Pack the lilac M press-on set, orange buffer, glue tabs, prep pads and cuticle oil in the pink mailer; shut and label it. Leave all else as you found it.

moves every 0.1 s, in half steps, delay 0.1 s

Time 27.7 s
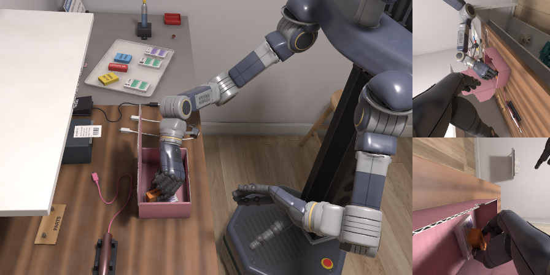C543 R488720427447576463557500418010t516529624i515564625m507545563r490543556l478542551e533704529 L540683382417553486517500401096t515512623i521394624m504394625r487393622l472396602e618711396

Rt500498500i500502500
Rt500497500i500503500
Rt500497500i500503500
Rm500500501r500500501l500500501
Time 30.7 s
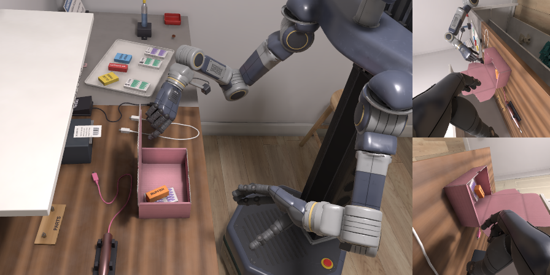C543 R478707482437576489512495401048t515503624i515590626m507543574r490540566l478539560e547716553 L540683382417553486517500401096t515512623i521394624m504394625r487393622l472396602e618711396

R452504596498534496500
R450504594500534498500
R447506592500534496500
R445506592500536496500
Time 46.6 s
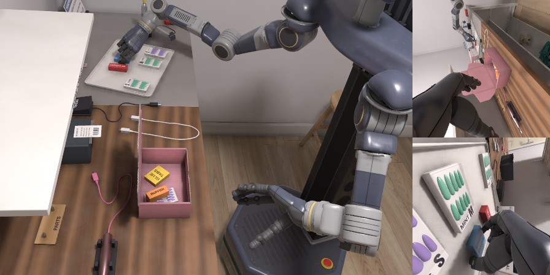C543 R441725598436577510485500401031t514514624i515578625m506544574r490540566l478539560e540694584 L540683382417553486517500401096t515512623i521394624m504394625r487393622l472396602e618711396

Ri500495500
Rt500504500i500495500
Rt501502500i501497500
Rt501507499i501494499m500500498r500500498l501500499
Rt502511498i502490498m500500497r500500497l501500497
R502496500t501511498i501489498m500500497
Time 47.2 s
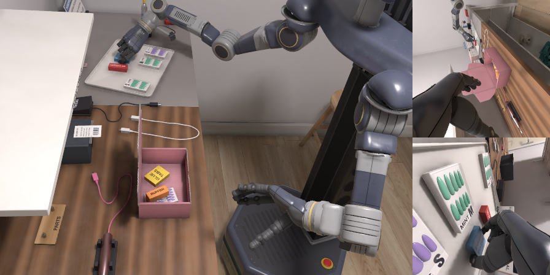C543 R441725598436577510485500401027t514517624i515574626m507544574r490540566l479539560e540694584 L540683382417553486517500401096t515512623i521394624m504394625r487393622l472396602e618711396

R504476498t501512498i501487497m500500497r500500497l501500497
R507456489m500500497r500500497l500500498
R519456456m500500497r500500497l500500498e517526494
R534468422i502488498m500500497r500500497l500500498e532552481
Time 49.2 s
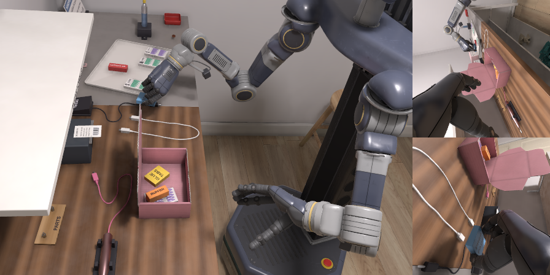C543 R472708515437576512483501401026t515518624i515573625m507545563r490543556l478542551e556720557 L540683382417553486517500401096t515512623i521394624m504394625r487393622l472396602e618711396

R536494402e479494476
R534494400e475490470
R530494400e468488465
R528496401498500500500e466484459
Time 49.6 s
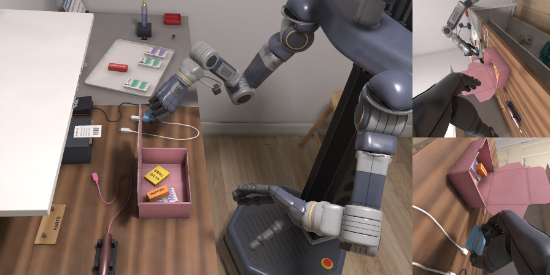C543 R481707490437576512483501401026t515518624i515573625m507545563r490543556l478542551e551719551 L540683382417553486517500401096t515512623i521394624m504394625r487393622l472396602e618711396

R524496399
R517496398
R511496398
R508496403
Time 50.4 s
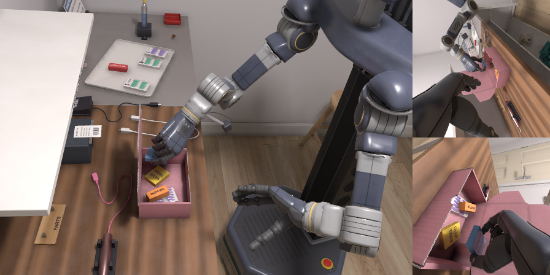C543 R486706449437577512483501402026t515518624i515573625m507545563r490543556l478542551e538709530 L540683381417553486517500401096t515512623i521394624m504394625r487393622l472396602e618711396

hold
hold
hold
hold
R498498504
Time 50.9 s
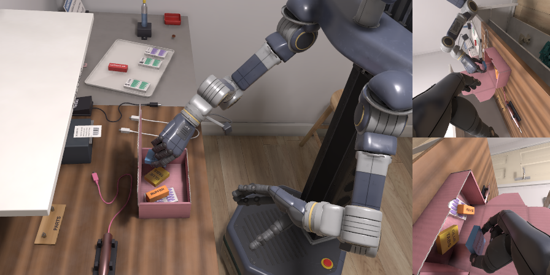C543 R486706448437577511483500401026t515518624i515573625m507545563r490543556l478542551e538708529 L540683381417553486517500401096t515512623i521394624m504394625r487393622l472396602e618711396

R499498506
hold
hold
hold
R500522500
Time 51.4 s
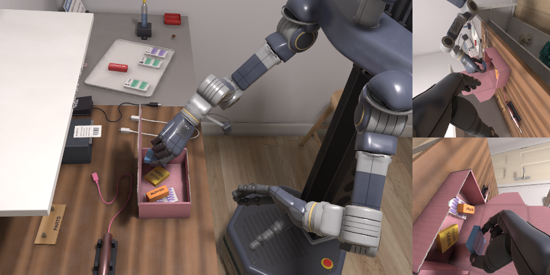C543 R486706448437577511483500401026t515518624i515573625m507545563r490543556l478542551e538708530 L540683382417553486517500401096t515512623i521394624m504394625r487393622l472396602e618711396

R500544500
R502556502
R502554502
R502546502
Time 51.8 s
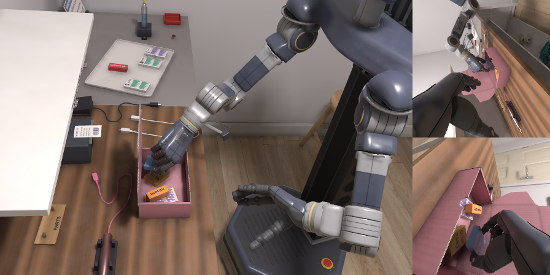C543 R486714448437577511483500401026t515518624i515573625m507545563r490543556l478542551e541712532 L540683381417553486517500401096t515512623i521394624m504394625r487393622l472396602e618711396

R500532502
R500516502
hold
hold
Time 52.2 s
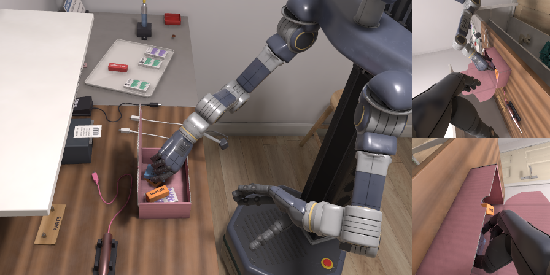C543 R486722448437577511483500401026t515518624i515573625m507545563r490543556l478542551e545715533 L540683381417553486517500401096t515512623i521394624m504394625r487393622l472396602e618711396

Rt500509499i501491499
Rt500503500i500497500
Rt500499500i500501500
Rt500498500i500502500
Rt500497500i500503500
Rt500496500i500504500
Ri500504500m500500501
Rt500499500i500503500m500499505r500499502l500499501
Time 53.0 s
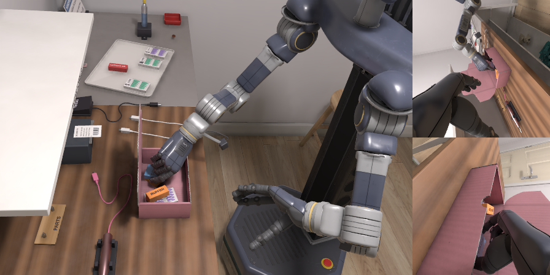C543 R486722448437577511483500401031t515514624i515577626m507545563r490543556l478542551e545715533 L540683381417553486517500401096t515512623i521394624m504394625r487393622l472396602e618711396

Ri500502500m500498507r500498506l501498505
Rm500498508r500498504l500498504
R502494502m500500506r500499507l501499506
R502476504r500499505
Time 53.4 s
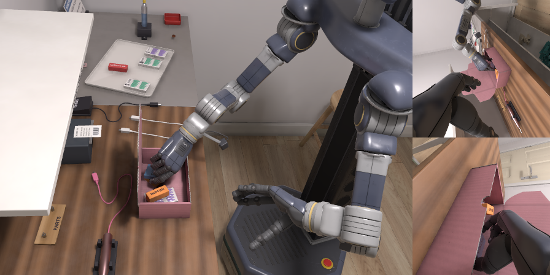C543 R486722448437577511483500401033t515513624i515580626m507543571r490541560l478540555e545715533 L540683381417553486517500401096t515512623i521394624m504394625r487393622l472396602e618711396

R501454508m500501502r500499505l501499504
R500436518r500500502l500500502
R498430534l500500501
R493450567e489494531
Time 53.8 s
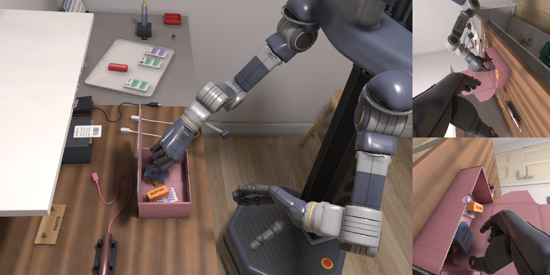C543 R486713449437576511483500401033t515513624i515580626m507544574r490540566l479539559e541712532 L540683381417553486517500401096t515512623i521394624m504394625r487393622l472396602e618711396

R488476596
R483492608502498502500
R479496609
R477500607500498500500
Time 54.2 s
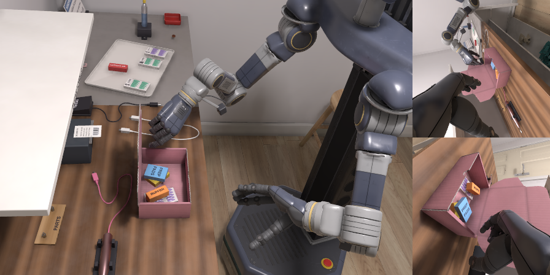C543 R483706471436576511484500401033t515513624i515580626m507544574r490540566l479539560e543714542 L540683382417553486517500401096t515512623i521394624m504394625r487393622l472396602e618711396

R473502605
R469502604
R465502602
R463506602500498500500
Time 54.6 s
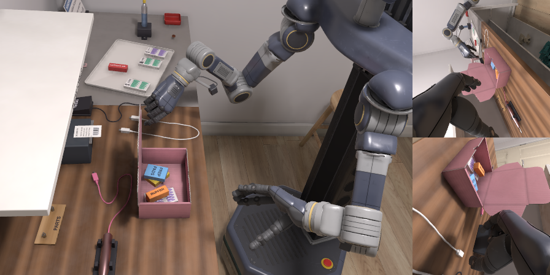C543 R476706493436576510485500401033t515513624i515580626m507544574r490540566l479539560e550718552 L540683382417553486517500401096t515512623i521394624m504394625r487393622l472396602e618711396

R460506601
R460506601
R458506601
R456506599502498500500
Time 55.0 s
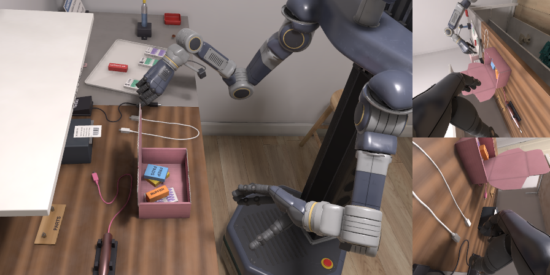C543 R468708516435576509486500401033t515513624i515580626m507544574r490540566l479539560e553718559 L540683382417553486517500401096t515512623i521394624m504394625r487393622l472396602e618711396

R456506599
R456506599e488482537
R456506599
R458506597500498500500
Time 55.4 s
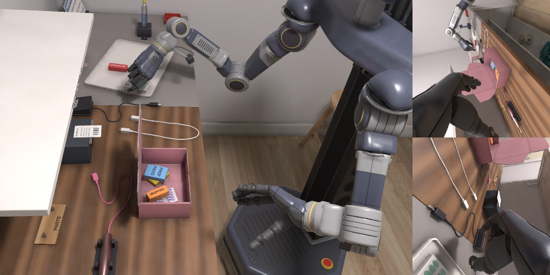C543 R458710538435576509487501401033t515513624i515580626m507544574r490540566l479539560e551715566 L540683382417553486517500401096t515512623i521394624m504394625r487393622l472396602e618711396

R458506597
R456506599
R458506599500500500500
R460506597
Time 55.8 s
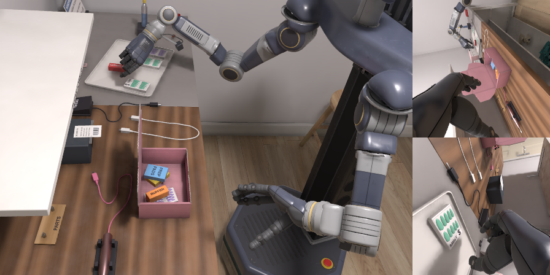C543 R448711559436576508488500401033t515513624i515580626m507544574r490540566l479539560e547709573 L540683382417553486517500401096t515512623i521394624m504394625r487393622l472396602e618711396

R461506593500500500500
R468504576
R478504555500500500500
R489502527
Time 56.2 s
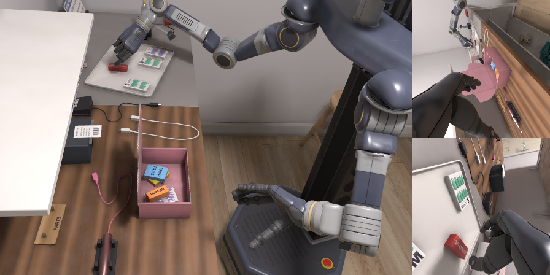C543 R440713578436576507489500401033t515513624i515580626m507544574r490540566l479539560e541700579 L540683382417553486517500401096t515512623i521394624m504394625r487393622l472396602e618711396

R499498508
hold
hold
hold
hold
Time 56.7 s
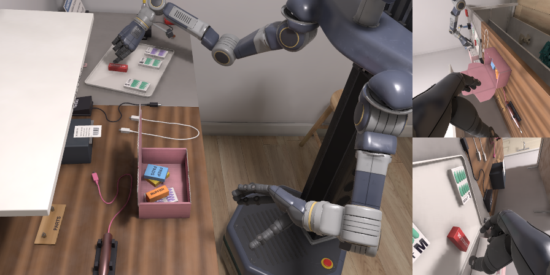C543 R439713580436576507489500401033t515513624i515580626m507544574r490540566l479539560e539697580 L540683382417553486517500401096t515512623i521394624m504394625r487393622l472396602e618711396

R502500498
R502500496
hold
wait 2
R502504500500498500500t500502500i500498500
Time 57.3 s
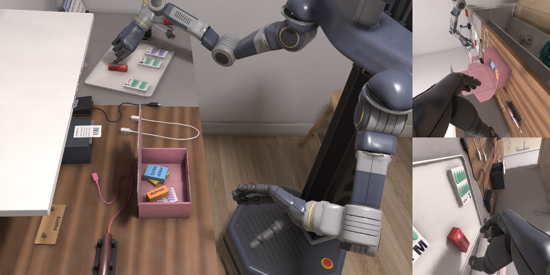C543 R439713580436576508488500401033t515513624i515580626m507544574r490540566l479539560e539698580 L540683382417553486517500401096t515512623i521394624m504394625r487393622l472396602e618711396

R500512502500494500500t501506500i501494500m500500499r500500499l500500499
R498516502500494500500t500503500i500497500m500500501r500500501l501500500
R498518500500494500500t500503500i500497500r500499500
R498524500t500507499i500493499m500500499r500500499l500500499
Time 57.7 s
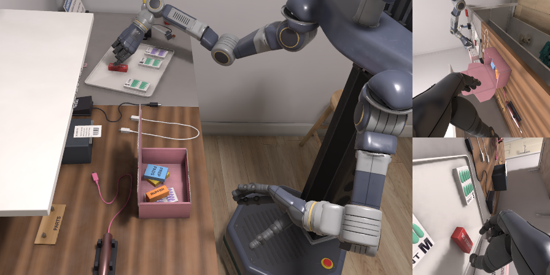C543 R439716580436577505492500400028t515517624i515576626m507544574r490540566l479539559e539697580 L540683382417553486517500401096t515512623i521394624m504394625r487393622l472396602e618711396

R500532502500498500500t500501500i500497500m499500500r499500500l499500500
R502534502500498500500i500501500r500500501l500500501
R502528500m500500501r500500501
R502516500l501500500
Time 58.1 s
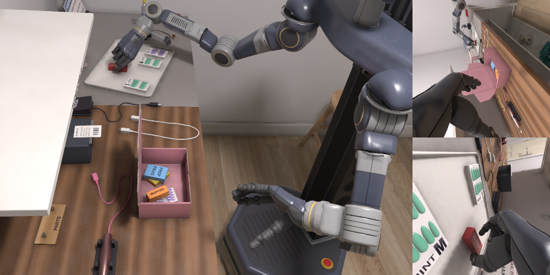C543 R438723580436577504494500400024t515519624i515573625m506544574r490540566l478539560e539698579 L540683382417553486517500401096t515512623i521394624m504394625r487393622l472396602e618711396

hold
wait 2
R502500500
Rt500505500i499495500
hold
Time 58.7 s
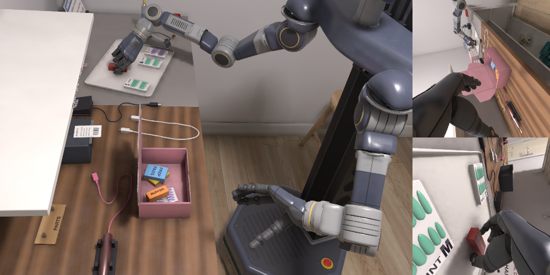C543 R438725580436577504494500400026t515518624i515575625m506544574r490540566l479539559e539698579 L540683382417553486517500401096t515512623i521394624m504394625r487393622l472396602e618711396

Rt500505500i500495500
Rt500504500i500494500
Rt500504500i500494500
Rt500504500i500494500
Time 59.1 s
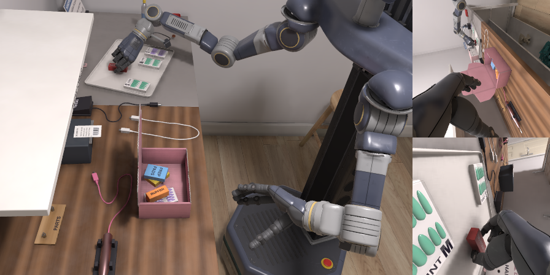C543 R438725580436577504494500400016t515524624i515568626m506544574r490540566l479539559e539698579 L540683382417553486517500401096t515512623i521394624m504394625r487393622l472396602e618711396

Rt500504500i501494500
Rt500500499i500498500
Rt501504499i501495498m500500499r500500499
R502498500t501509498i501491497m500500497r500500497l500500498
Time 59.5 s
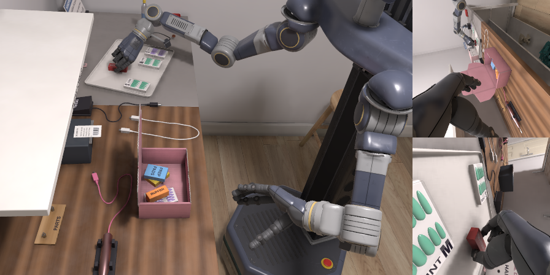C543 R438725580436577504494500400013t515526624i515564626m506544574r490540566l479539559e539698579 L540683382417553486517500401096t515512623i521394624m504394625r487393622l472396602e618711396

Rt501512497i502489496
Ri501490497m500500497r500500497l501500497
R504486498m500500497r500500497
R505462493m500500497r500500497l501501498
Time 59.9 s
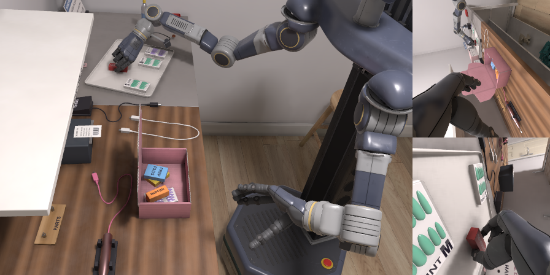C543 R438725580436577504494500400011t515527624i515563625m507544571r490540563l479539557e539698579 L540683382417553486517500401096t515512623i521394624m504394625r487393622l472396602e618711396

R515454470m500500497r500500497l500500498e508508503
R533468432500502500500
R546482407m500500497r500500497l500500498
R548484398500504500500
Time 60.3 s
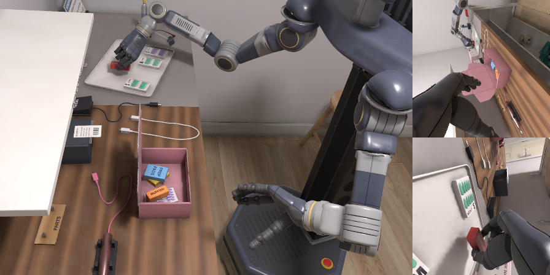C543 R443717570436577505493500400011t515527624i515563625m507544568r490540560l479539554e542702578 L540683382417553486517500401096t515512623i521394624m504394625r487393622l472396602e618711396

R548484398m500500497r500501498l500501498
R550486400500502498500
R550486400500502498500m500501497r500501499l500501498
R550486402498504500500
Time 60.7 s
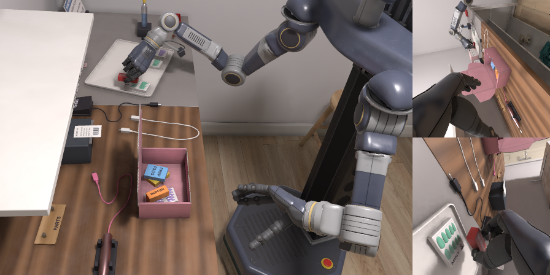C543 R452715550436577506491501400011t515527624i515563625m507544565r490541558l479540552e549712570 L540683382417553486517500401096t515512623i521394624m504394625r487393622l472396602e618711396

R550488402r499501499l500501499
R550488400500502500500
R550488402
R552490402500502498500r500502499
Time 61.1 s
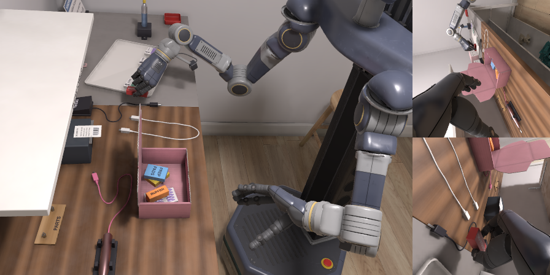C543 R464712525437577508488500401012t515527624i515563625m507545563r490541557l478541551e553718563 L540683382417553486517500401096t515512623i521394624m504394625r487393622l472396602e618711396

R550490402500504498500e503506476
R548488400e497502476
R548488400498502500500e491502473
R546490401498502500500
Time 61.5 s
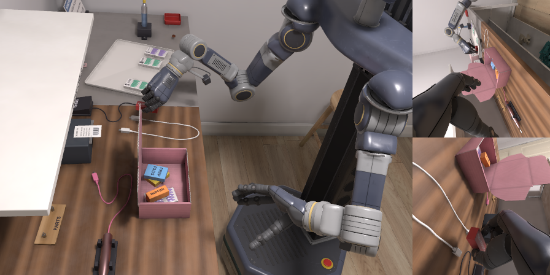C543 R474709503437577509486500401012t515527624i515563625m507545562r490543556l478542551e554719557 L540683382417553486517500401096t515512623i521394624m504394625r487393622l472396602e618711396

R542488399500502500500
R539486397500502502500
R535488396
R527490395500502500500
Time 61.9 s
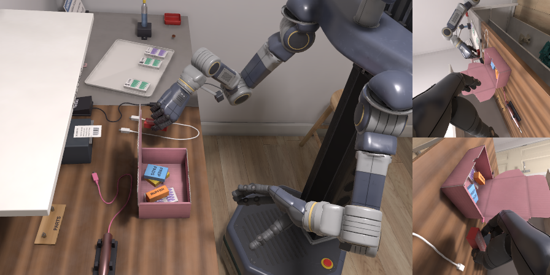C543 R483707480437577510484500401012t515527624i515563625m507545562r490543556l478542551e549718549 L540683382417553486517500401096t515512623i521394624m504394625r487393622l472396602e618711396

R519492395
R513494394
R506496407498500502500
R500498428
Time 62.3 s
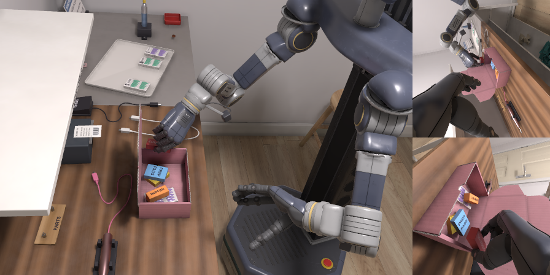C543 R486706456437577511483501401012t515527624i515563625m507545562r490543556l478542551e540712536 L540683381417553486517500401096t515512623i521394624m504394625r487393622l472396602e618711396

R499500456
R500500484
R500498500
hold
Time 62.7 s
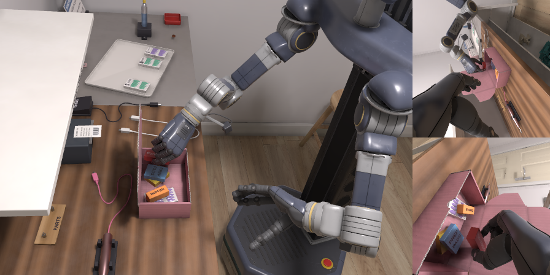C543 R486706448437577511483500401012t515527624i515563625m507545562r490543556l478542551e537708529 L540683381417553486517500401096t515512623i521394624m504394625r487393622l472396602e618711396

hold
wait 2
R500498504
R501498506500502500500
hold
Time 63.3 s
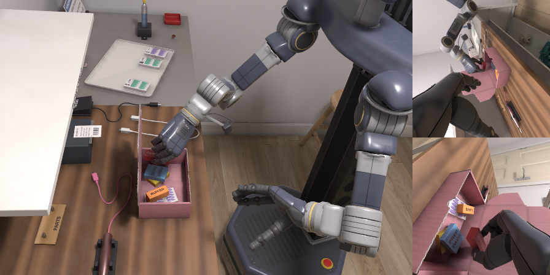C543 R486706448437577511483500401012t515527624i515563625m507545562r490543556l478542551e537708530 L540683381417553486517500401096t515512623i521394624m504394625r487393622l472396602e618711396

hold
hold
R500528500
R500554500
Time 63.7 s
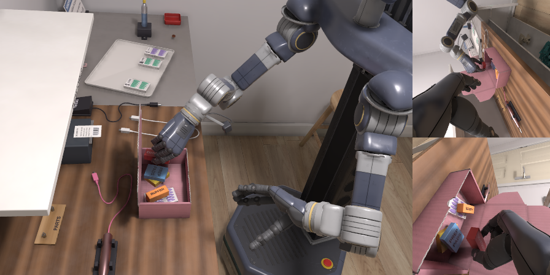C543 R486706448437577511482500402012t515527624i515563625m507545562r490543556l478542551e537708530 L540683381417553486517500401096t515512623i521394624m504394625r487393622l472396602e618711396

R500556500
R502542502
R502524502
hold
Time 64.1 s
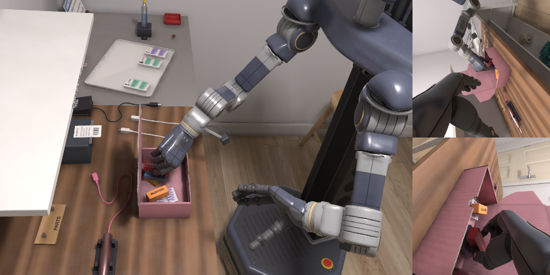C543 R486718448437577512482500402012t515527624i515563625m507545562r490543556l478542551e542713532 L540683381417553486517500401096t515512623i521394624m504394625r487393622l472396602e618711396

hold
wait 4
R502496502
hold
R500498502
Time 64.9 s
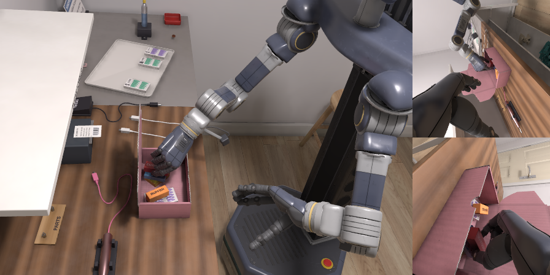C543 R486718448437577511482500402012t515527624i515563625m507545562r490543556l478542551e543713532 L540683381417553486517500401096t515512623i521394624m504394625r487393622l472396602e618711396

hold
Rt500508498i501492498
Rt500503499i500497499
Rt500499500i500501500
Rt500498500i500502500
Rt500497500i500503500
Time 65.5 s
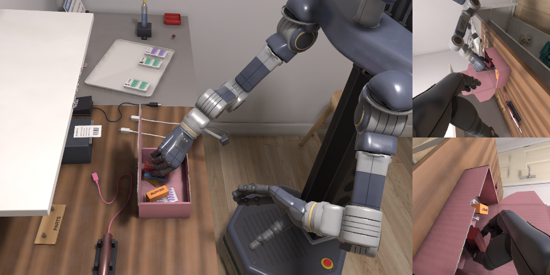C543 R486718448437577511482500402013t515526624i515564625m507545562r490543556l478542551e543713532 L540683381417553486517500401096t515512623i521394624m504394625r487393622l472396602e618711396

Rt500497500i500503500
Ri500504500m500500501r500499501l500500501
Rt500499500m500499505r500498503l500499504
R502496502i500502500m500498507r500497504l500499503
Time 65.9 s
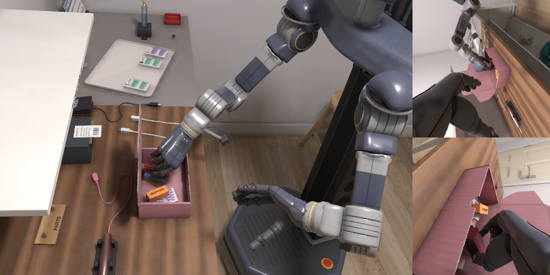C543 R486718448437577511482500402018t515523624i515567625m507545563r490543556l478542551e543713532 L540683381417553486517500401096t515512623i521394624m504394625r487393622l472396602e618711396

R502480504m500498508r500499506l501498505
R502460504i500501500m499500506r500499504l500500503
R500452504m499500504l500500503e473476493
R502454502r500500502l500500502
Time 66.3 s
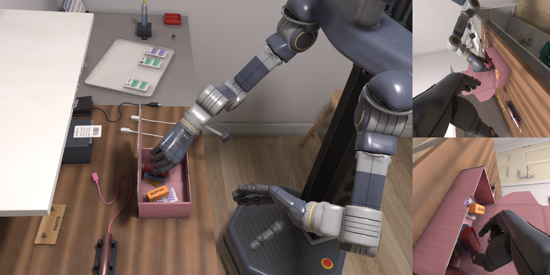C543 R486713448437577511482500402019t515523624i515570625m507543571r490540562l478540556e541712531 L540683381417553486517500401096t515512623i521394624m504394625r487393622l472396602e618711396

R500470502m500500502r500500502
Rr500500502
Rr500500502l501500501
hold
